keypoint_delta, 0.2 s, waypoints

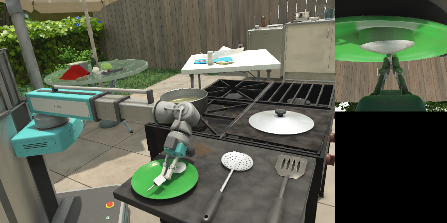R -51 433 633, -41 70 -58, 82 0 -58, 4. Camera 1219, -4 35 94, 99 11 0

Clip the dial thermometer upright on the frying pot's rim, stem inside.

R500497500504500497496500502
